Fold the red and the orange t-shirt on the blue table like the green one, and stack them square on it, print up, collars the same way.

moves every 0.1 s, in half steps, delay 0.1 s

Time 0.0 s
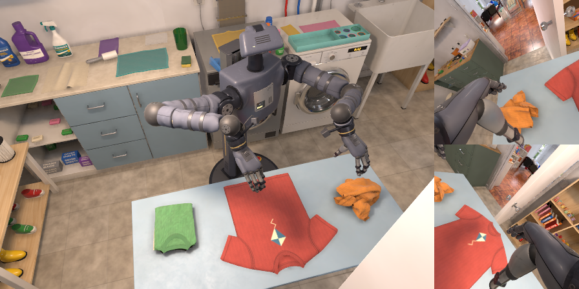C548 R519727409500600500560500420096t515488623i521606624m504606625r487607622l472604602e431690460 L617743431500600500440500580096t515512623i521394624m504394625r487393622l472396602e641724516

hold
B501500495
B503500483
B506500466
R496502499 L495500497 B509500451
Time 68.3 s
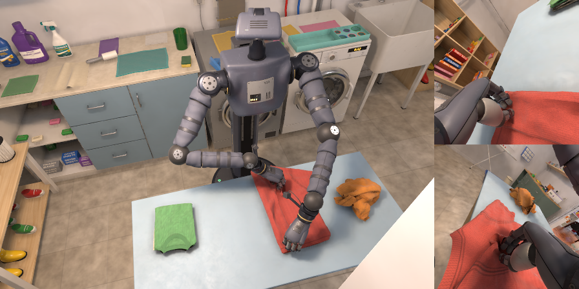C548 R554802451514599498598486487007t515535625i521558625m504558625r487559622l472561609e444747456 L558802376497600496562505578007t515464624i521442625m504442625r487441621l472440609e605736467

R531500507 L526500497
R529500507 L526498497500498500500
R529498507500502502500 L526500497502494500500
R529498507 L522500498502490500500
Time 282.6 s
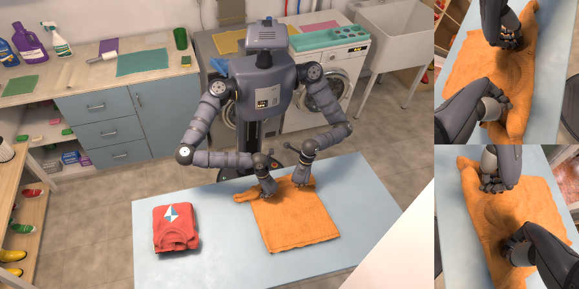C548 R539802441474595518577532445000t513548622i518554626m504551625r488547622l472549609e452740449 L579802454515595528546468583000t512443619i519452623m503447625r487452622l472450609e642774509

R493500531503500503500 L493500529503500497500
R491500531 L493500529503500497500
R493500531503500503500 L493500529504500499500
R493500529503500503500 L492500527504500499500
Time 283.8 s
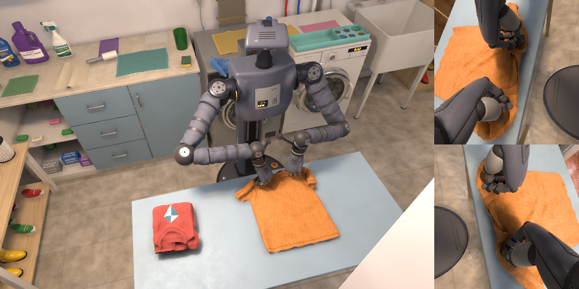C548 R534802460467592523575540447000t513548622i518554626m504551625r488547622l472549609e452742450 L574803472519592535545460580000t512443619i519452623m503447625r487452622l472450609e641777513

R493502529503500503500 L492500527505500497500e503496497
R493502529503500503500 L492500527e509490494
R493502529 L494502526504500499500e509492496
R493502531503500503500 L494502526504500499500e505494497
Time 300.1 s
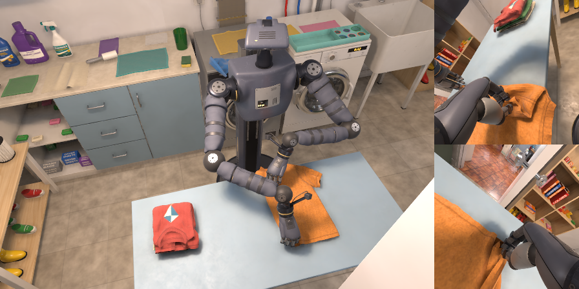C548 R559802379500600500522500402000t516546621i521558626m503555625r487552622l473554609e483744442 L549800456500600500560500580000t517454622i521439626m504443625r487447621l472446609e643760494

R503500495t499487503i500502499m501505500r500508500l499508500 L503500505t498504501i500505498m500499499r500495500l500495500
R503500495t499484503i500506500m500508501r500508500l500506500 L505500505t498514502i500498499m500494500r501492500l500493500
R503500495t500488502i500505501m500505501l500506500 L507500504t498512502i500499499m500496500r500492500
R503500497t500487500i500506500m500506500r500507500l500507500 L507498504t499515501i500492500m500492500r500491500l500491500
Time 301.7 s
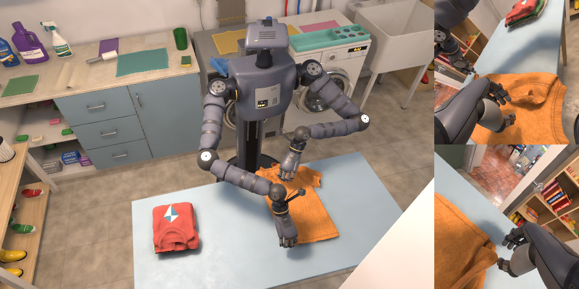C548 R554793378500600500534500406026t515526624i521567625m504567625r487568622l472570609e476741441 L564792455500600500554500584026t515474624i521433625m504433625r487432621l473430609e653754500

R472464505500484500500 L544466487500490500500e530468513
R483476504 L529478491
L510492498
hold
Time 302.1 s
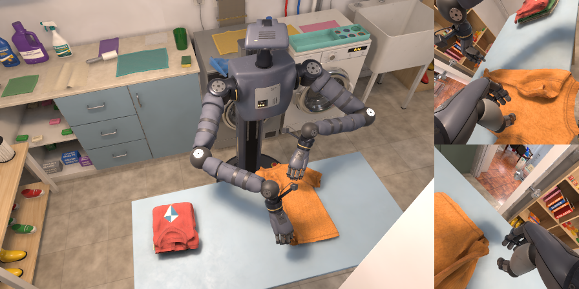C548 R550787379500600500542500409026t515526624i521567625m504567625r487568622l472570609e469737442 L571786453500600500549500587026t515474624i521433625m504433625r487432621l473430609e659749503

hold
hold
R500500500
R500500500500498500500t500503500i500498500m500498500r500498500l500498500 L496500501t500498500i500502500m500502500r500502500l500502500
R494502500500490500500t500504499i500497499 L476500502500506500500t501496499i500501500m500501500
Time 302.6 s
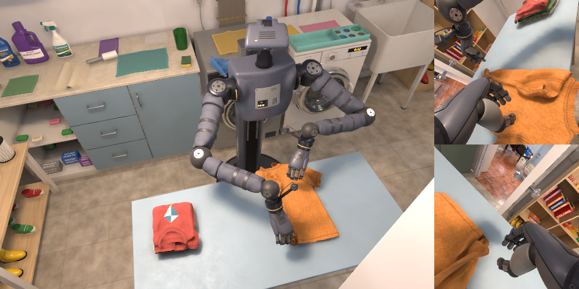C548 R550787379500600500542500409026t515526624i521567625m504567625r487567622l472570609e469737442 L571786453500600500549500587026t515474624i521433625m504433625r487432621l473430609e659749503

R486504502500480498500t500502500i500497500m500497500r500497500l500497500 L453500502502514500500t500497500i500502500m500503500r500503500l500503500
R482506503500478498500t500503499m500499499l500497500 L441502503501518498500t500496500m500501500l500503500
R484506504498478499500t500510498i500495499m500497499r500497500l500496500 L441502505501518498500t501490498i500505499m500502499r500503500l500504500
R486508503498476499500t499503501i500497500m500497500 L448502505502516500500t500500501i500501500m500501500
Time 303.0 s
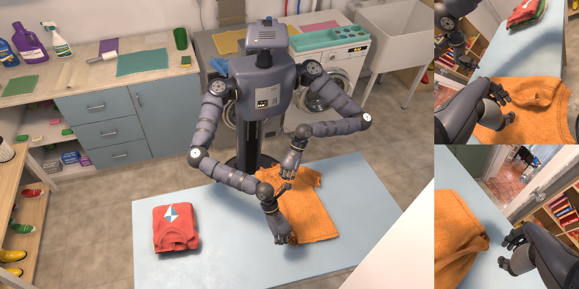C548 R547788379501600499553499415019t516530624i521564625m504564625r487564622l472566609e466738443 L562786454501600501558499582019t515469624i521435625m504435625r487435621l473434609e653750497

R491510504498476499500i500497500m500496500r500497500l500497500e481496505 L453502504502516500500t500495499i500503500m500502500r500503500l500503500
R493510504498478499500t500498500i500500501m500500501 L455504503502516500500t499502501i500500501m500502501
R495510505498476499500t501507498i500495499m500498500r500498500l500498500 L455506503502514500500t500498499m501500500r500503500l500502500
R496514507500476498500t500502500i500499500m501500500 L457510503501514498500t501490497i500505498m500503499
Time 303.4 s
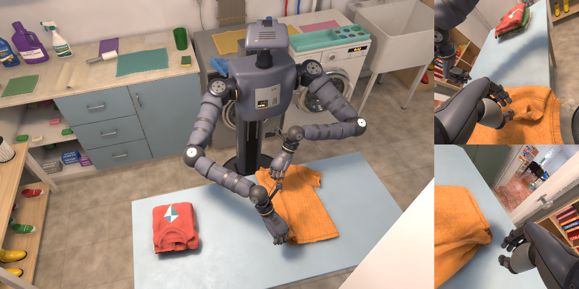C548 R545791380502600497569497428011t515534623i521560625m504562625r487561622l472562609e462738444 L550787454502600503568497573013t515465624i521438625m504437625r487439621l472438609e644752489

R498516507499476496500t500505499i500498499m500498499r500498500l500499500 L458514505501514498500t500501501i500501500m500501500r500502500l500502500
R500520508497474497500t500497501i500501500m500499500 L460520504501514498500t500497499i500503499m500502499
R500522508497472497500t500503499i500497500m500498500l500499500 L462526506503514497500t499504502i500499501m500502501r500501500e469504483
R500524508499474496500t500499501i500500501r500499500 L470526504502512500500t500500501m500500501e476502487
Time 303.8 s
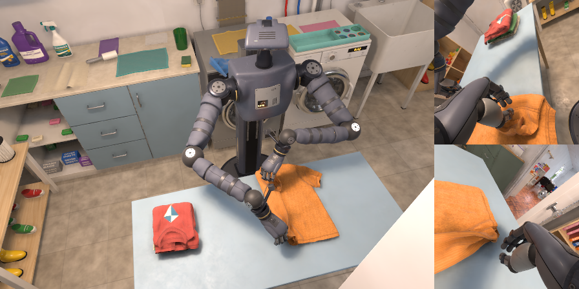C548 R545794382504600496580494441008t515536623i521558625m504560625r487559622l472562609e460739445 L543791455504600504574494567007t515462623i521440624m504439624r487441621l472439609e638753486

R501522506499476496500t500503500i500499500 L480524501502508500500t501492498i500503499m500502500e484506496
R501518506498480499500t500498501i500501500 L492524500501506498500t500499500i500501500m500501500
R503514505498482499500 L500522502t501493498i500504499m500503499
R507512504499486496500 L504520501500502500500t499506502i500500501m500502500
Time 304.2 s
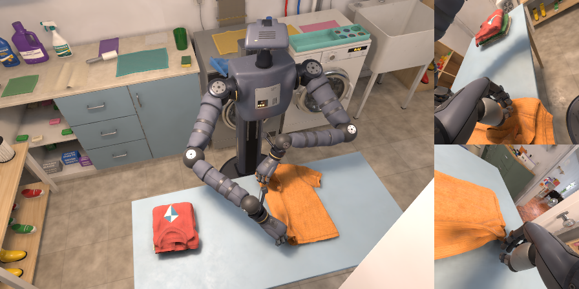C548 R545799383507600496590492457007t515536624i521558625m504559625r488558622l472561609e461743446 L539797456506600505578492562003t516459623i521442625m504441625r488441621l472440609e634754484

R509508502499490496500 L504518501502502500500t500501500m500501500
R513504503500492498500 L506514500t499506502
R515502502 L507510502
R519502501500498500500 L511504503
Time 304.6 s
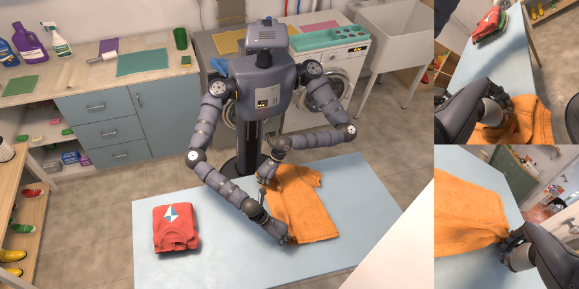C548 R548800383509599496592490462008t515536624i521558625m504559625r488558622l472561609e463744446 L540800456507600506579491561005t515462624i521442625m504442625r488441621l472440609e635755485

R521502501 L514502505t500501500
R523500502 L519500503500498500500
R525500502 L524500504
R527500499 L528500505500496500500
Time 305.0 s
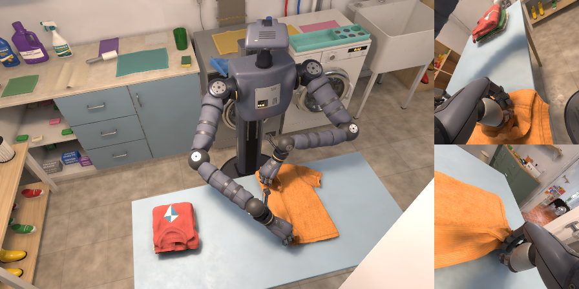C548 R552801384509599496592490462008t515536624i521558625m504559625r488558622l472561609e466745445 L544800456507600506578491562007t515464624i521442625m504442625r488441621l472440609e637755487

R529500501 L529500507
R529500501 L533500508500496500500
R529500501 L533500508
R527500499 L531500507500496500500
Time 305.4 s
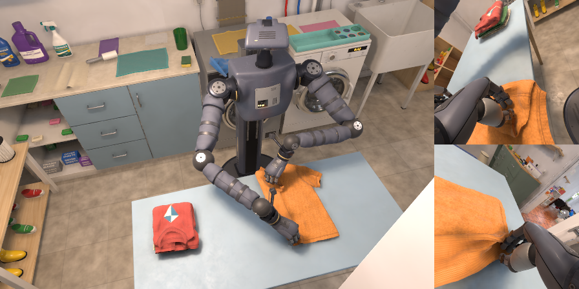C548 R559801384509600496592490462008t515536624i521558625m504559625r488558622l472561609e472745444 L551800458506600506577492564007t515464624i521442625m504442625r488441621l472440609e644755492

R529500499 L529500507
R527500499 L529500507500496498500
R527500499 L526500506
R525500500500502500500 L526500506500496500500
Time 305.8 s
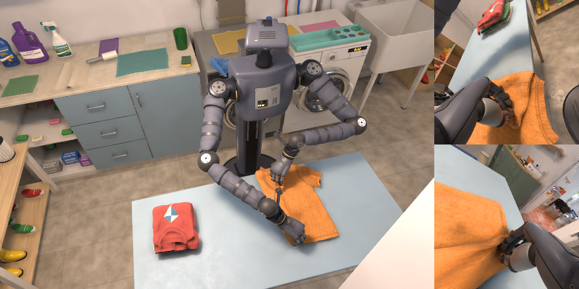C548 R564801384509600496592490462008t515536624i521558625m504559625r488558622l472561609e476745443 L556800459507600505575491566007t515464624i521442625m504442625r488441621l472440609e648754495

R525500500e521492493 L526500506
R524500498498502500500 L526500506500496500500
R524500498500504498500 L526500504500496500500
R525500500500504500500 L526502504500496500500
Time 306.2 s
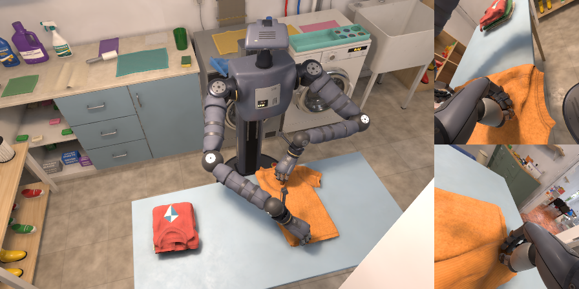C548 R571801383510599496591490461008t515536624i521558625m504559625r488558622l472561609e482745442 L563800461506600506573492568007t515464624i521442625m504442625r488441621l472440609e654753500

R524500498500504500500 L526500504500496500500e520488515
R526500497500504500500 L526500504500496500500
R522502498500504500500 L524500504
R515500500 L516502504502498500500
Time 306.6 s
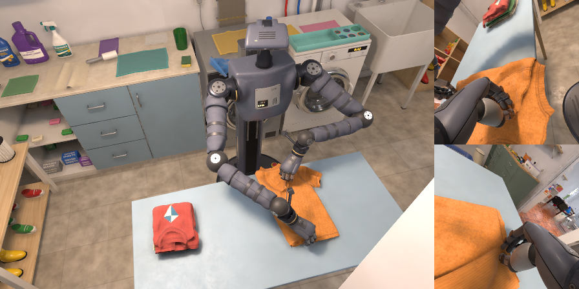C548 R575801383509599496590490458008t515536624i521558625m504559625r488558622l472561609e486744442 L568801461506600506571492570007t515464624i521442625m504442625r488441621l472440609e657751503

hold
hold
hold
hold
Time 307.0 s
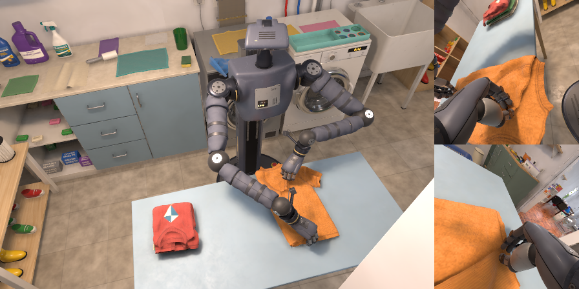C548 R576801383509599496590490458008t515536624i521558625m504559625r488558622l472561609e487744442 L569801462506600506571491570007t515464624i521442625m504442625r488441621l472440609e659751504

R502492501 L502488500498498500500t500501500i500499500m500499500r500499500l500499500
R504486501500500502500 L506478500498494500500t500502500i500498500m500498500r500498500l500498500
R502482500501498504500 L508474500498492500500t500502500
R502484500 L510476498500490500500t500503500i500498500m500497500r500498500l500497500
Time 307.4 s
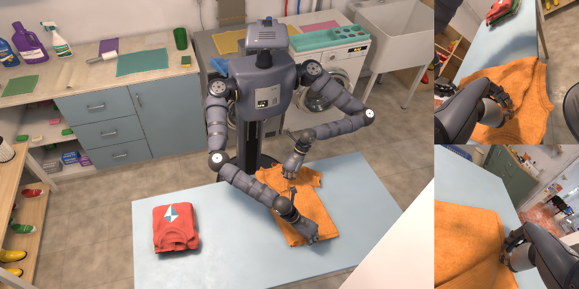C548 R577799383508600496590491458008t515536624i521558625m504559625r488558622l472561609e488744441 L570798462506600506569492572010t515465624i521441625m504441625r487440621l472438609e659750504

R502488500500498502500 L511478495500490500500m500498500r500498500l500498500
R500492500501498504500 L513480495499488502500t500503500i500497500m500497500r500497500l500497500
L518484489499486502500
R498498500502498501500 L522486482498484500500t500503500i500497500m500497500r500497500l500497500
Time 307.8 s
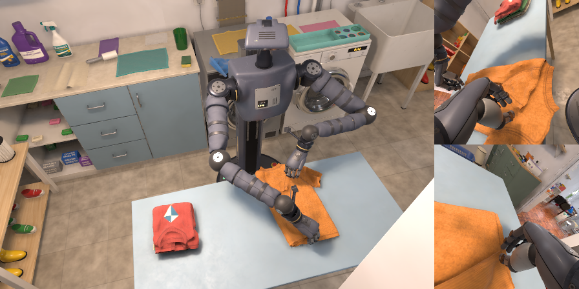C548 R577797383506600497591493459008t515536624i521558625m504559625r488558622l472561609e489742441 L572793461504600505562493578016t515468624i521438625m504438625r487437621l472435609e661748505

R494500501502498501500 L525486469496482501500i500498500
R490500501501498504500 L530488457497480503500t501504500i500496500m500496500r500496500l500497500
R488500501 L536488447497476503500i500497500
R488500503501500504500 L540488440496474501500t500504500i500496500m500497500r500497500l500496500
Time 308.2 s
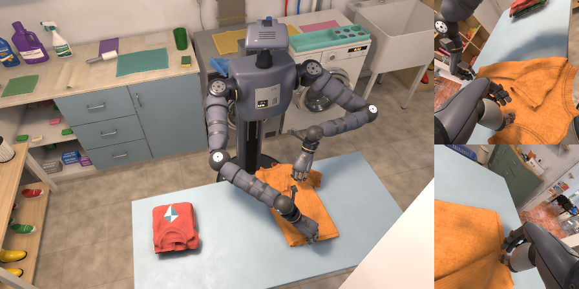C548 R575797383504600498592495460008t515536624i521558625m504559625r488558622l472561609e489741441 L578791453502600504551496586023t515472624i521434625m504434625r487434621l472432609e663747507

R486500503503498503500 L541490436496474501500m500498500r500498500e503488495
R486500502 L540490432496474501500t500503500i500497500m500497500r500497500l500496500
R484500502500500502500 L540492430496474501500
R484500502501500504500 L538494430496474501500t500503500i500498500m500497500r500497500l500498500
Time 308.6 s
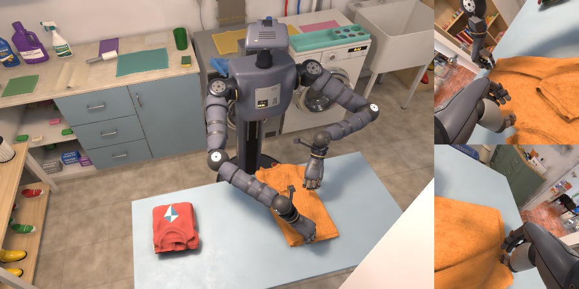C548 R572797384503600499592497461008t515536624i521558625m504559625r488558622l472561609e487741440 L587788439500600502533498594030t515475624i521431625m504431625r487430621l472428610e663745506

R484500502 L535494433498476500500
R486500503500498502500 L532496438498478500500t500502500i500498500l500499500
R488500503 L528500441498478500500
R488498501 L526502442500478498500t500501500m500499500r500499500l500499500
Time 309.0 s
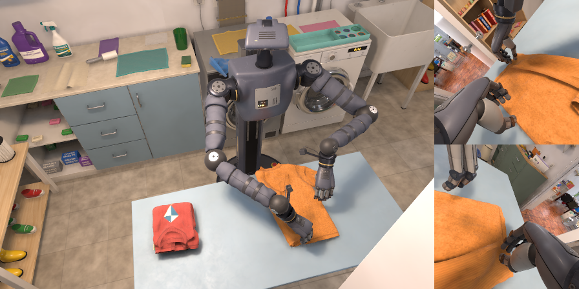C548 R569797384500600499592499462008t515536624i521558625m504559625r488558622l472561609e484741441 L595787425499600500516500599034t515478624i521429625m504428625r487428621l472426610e661745502

R490500502 L526504440500478498500e480494472
R494500501502500501500 L524506440498480500500t500501500i500499500r500499500l500499500
R496502501 L524508442498480500500
L524508442500480498500t500501500m500499500r500499500l500499500
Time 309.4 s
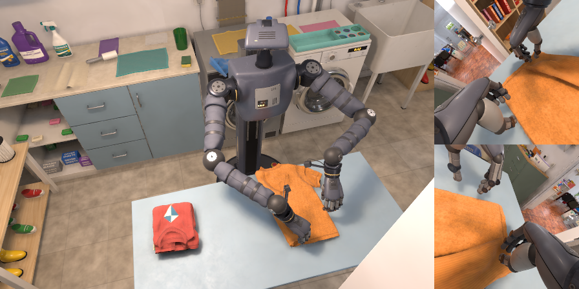C548 R567797384500600500592500462008t515536624i521558625m504559625r488558622l472561609e483741441 L600789412499600500500500600036t515479624i521427625m504427625r487427622l472425610e656745497

R499504502 L521510445500482498500
R498506500 L516512450500484500500
R498508500 L514512459498486500500
R500508502 L514514465498488499500
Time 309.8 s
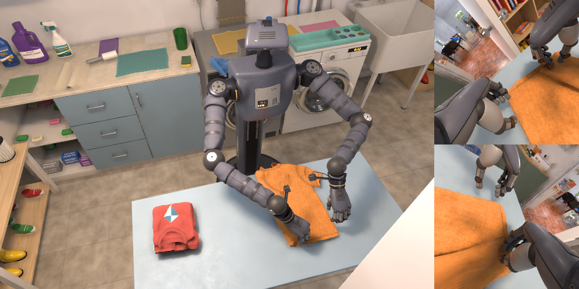C548 R567798384500600500592500462008t515536624i521558625m504559625r488558622l472561609e483741441 L605791400500600501487499599037t515479624i521427625m504427625r487426622l472425610e650745491

R500510502 L509518471500492500500
R498510500 L506524476500494500500
R498510500 L505530480500494500500
R498508500 L504534483498494500500
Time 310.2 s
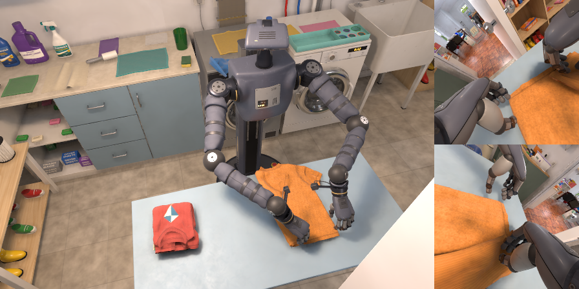C548 R567800385500600501592501462008t515536624i521558625m504559625r488558622l472561609e483742441 L607796394500600501481499598037t515479624i521427625m504427625r487426622l472425610e646746487

R500508500 L505530486
R500508500 L502526491500498498500
R500506502 L501522496e493502496
R498506500 L500518500e498502499
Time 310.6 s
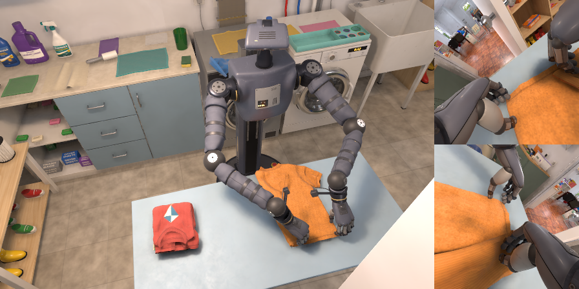C548 R567802385500600500592500462008t515536624i521558625m504559625r488558622l472561609e483743441 L607802392500600500478500598037t515479624i521427625m504427625r487426622l472425610e642749486

R498506500 L500512500e500502502
R498504500 L500510502
R498502500
hold
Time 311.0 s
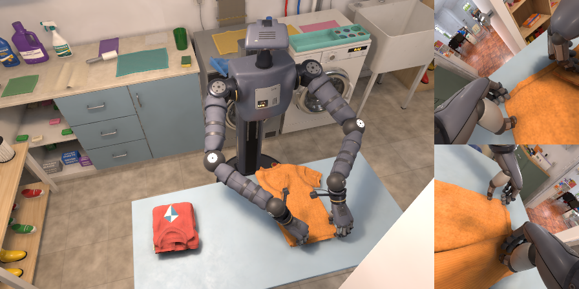C548 R566803385500600500592500462008t515536624i521558625m504559625r488558622l472561609e483744442 L608804392500600500478500598037t515479624i521427625m504427625r487426622l472425610e642749486

R496500499
R496500499 Lt501501500
R496500499
R495502497
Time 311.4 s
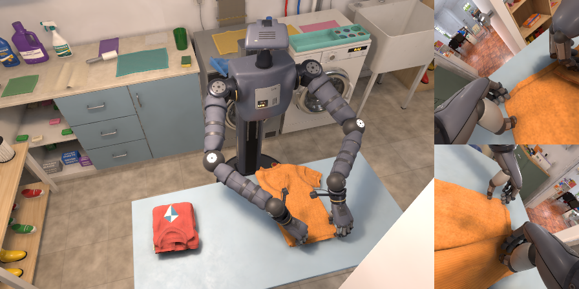C548 R566803385500600500592500462008t515536624i521558625m504559625r488558622l472561609e482744442 L607804392500600500478500598038t515479624i521427625m504427625r487426622l472425610e642749486

R493500498
R491500498
R491500498 L500504500
R491502498
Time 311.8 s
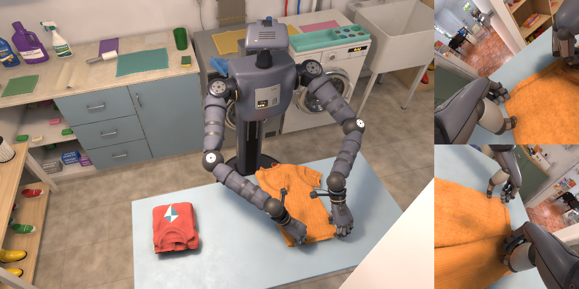C548 R564803384500600500592500462008t515536624i521558625m504559625r488558622l472561609e481744442 L608804391500600500478500598038t515480624i521427625m504427625r487426622l472425610e642749486

R491500496e492494500
R489500497e492496500
R489500497e492496500
R489502499 Li500499500
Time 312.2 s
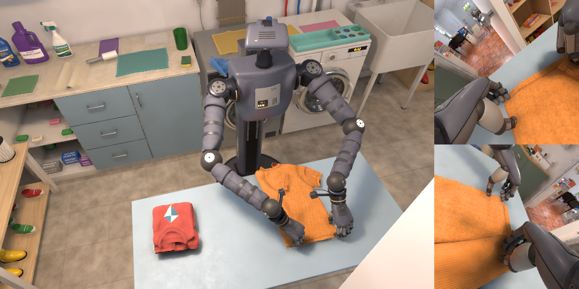C548 R562803384500600500592500462008t515536624i521558625m504559625r488558622l472561609e480743442 L608804391500600500478500598038t515480624i521427625m504427625r487426622l472425610e642749486

R489500497
R487500497
R484500496t499500500 Li499499501
R484502496
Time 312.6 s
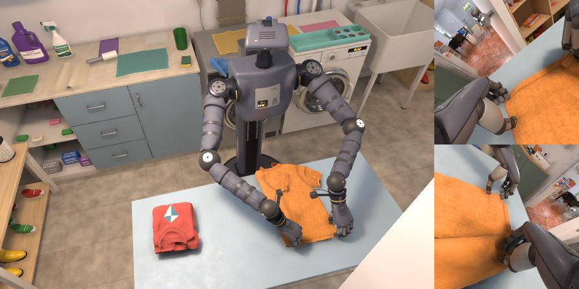C548 R559803383500600500592500462008t515536624i521558625m504559625r488558622l472561609e478743442 L608804391500600500478500598038t515480624i521427625m504427625r487426622l472425610e642749486

R484502496 Lt500500501
R483500496
R482500494
R483502496t500499500 Li500498500
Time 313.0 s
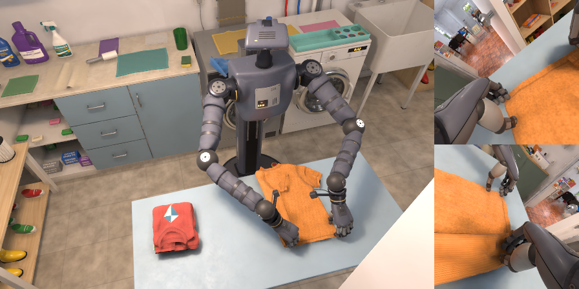C548 R555803382500600500592500462007t515536624i521558625m504559625r488558622l472561609e475743442 L607804391500600500478500598038t515480625i520427626m504427625r487426622l472425610e642749486

Li501498500
R498500499
Rt501500500m500501500r500498500l500497500 Lt500500499
Rt501505499i500498499m500499500r500495500l500495500
Rt501507498i500497499 Li500499500
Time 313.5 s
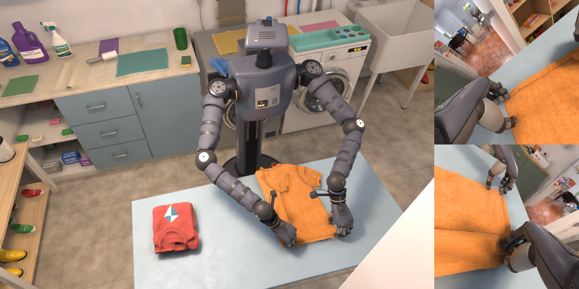C548 R554803382500600500592500462008t515535624i521558625m504559625r487558622l472560609e474743443 L607804391500600500478500598038t515479625i521427626m504427625r487426622l472425610e642749486

hold
hold
Li500499500
Rt500499500
R500498500
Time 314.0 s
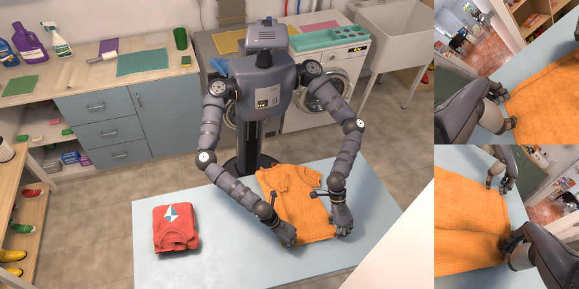C548 R554803382500600500592500462000t516542622i521556624m504558625r488554622l472556609e474743443 L607804391500600500478500598038t515480624i521427625m504427625r487426622l472425610e642749486

R500488500t499498501i500501500r500501500l500501500
R500478500t499495502i500503501m500501500r500504500l500504500
R500472502t499494502m500502500r500506500l500506500
R501474504t500494501i500504501m500503500r500506500l500506500
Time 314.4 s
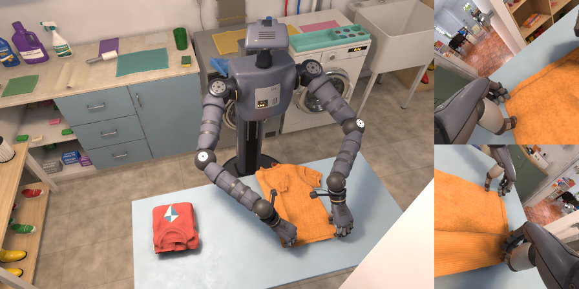C548 R554800382500600500592500462004t515538624i521557625m504558625r488556622l472558609e473742442 L607804391500600500478500598038t515480624i521427625m504427625r487426622l472425610e642749486

R499478504
R500478506t500496500i500503500m500502500r500503500l500503500
R502480514
R502482524t500497500i500503500m500503500r500503500l500503500
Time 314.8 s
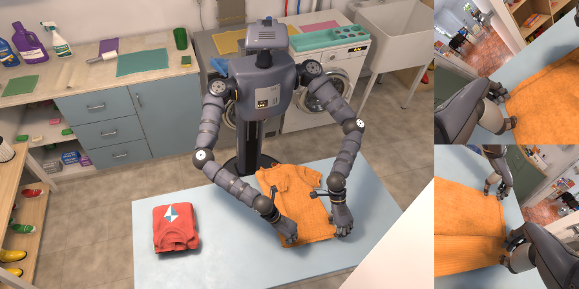C548 R554795383500600500592500462013t515533624i521561625m504561625r487561622l472564609e472740442 L607804391500600500478500598038t515480624i521427625m504427625r487426622l472425610e642749486

R502482541500500500500e470486504
R504482557t500496500i500503500m500504500r500504500l500503500
R506484571500502500500t500497500
R510484578t500496500i500504500m500504500r500504500l501504500 Lt499500500
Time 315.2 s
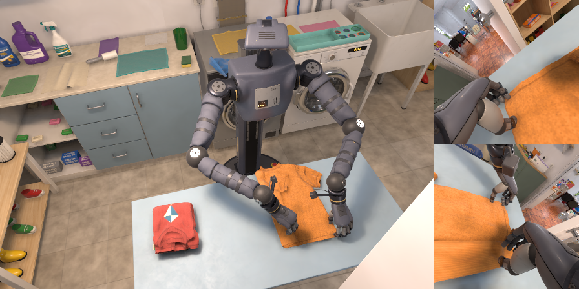C548 R554791393500600500592500461020t515529624i521564625m504565625r487565622l472567609e466738443 L607804391500600500478500598038t515480624i521427625m504427625r487426622l472425610e642749486

R512484586500504500500 Lt499500501
R512486588t500497500i500504500m500503500r500503500l500504500
R514488587502502500500l500502500
R517492582502502500500t500497500i500502500m500502500r500503500l500502500
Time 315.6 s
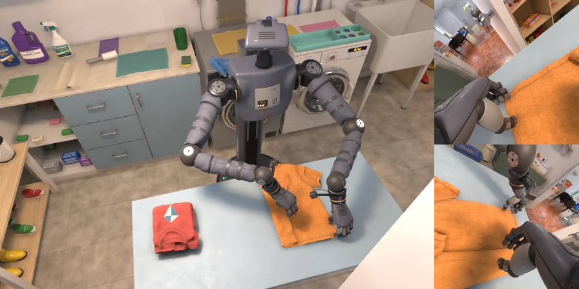C548 R557787412500600499591500459028t515526624i521568625m504568625r487569622l473571609e459737445 L607804391500600500478500598038t515479625i521427625m504427625r487426622l472425610e642749486

R522496577502504501500r500502500e502500500 Lt500501500
R524496568t500498500i500502500m500502500r500502500l500502500
R530498560500502500500
R536502559500502500500t500498500m500502500r500501500l500502500
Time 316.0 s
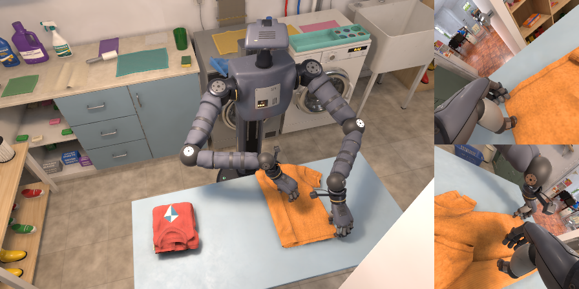C548 R561786428500600500590500457032t515523624i521571625m504571625r487571622l473573609e458737446 L607804391500600500478500598038t515479625i521427625m504427625r487426622l472425610e642749486

R543504557500504500500
R552504557500504500500i500501500r500501500 Lt500501499
R557506560500504500500l500501500
R560506559500504500500t501499500i500501500m500501500r500501500
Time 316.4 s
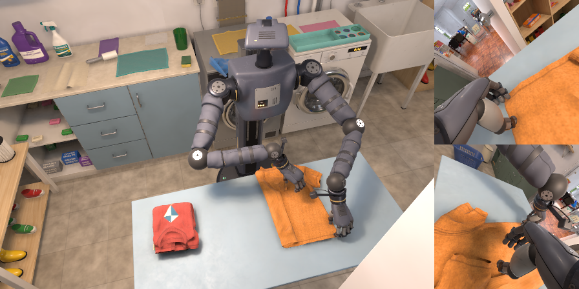C548 R571787441500600500589500455035t514522624i521572625m504572625r487572622l473574609e467742444 L607804391500600500478500598038t515480624i521427625m504427625r487426622l472425610e642749486

R561506555500504500500e572516492
R560508551t500499500i500501500r500501500l500501500
R559508545500502500500
R554510540502504500500
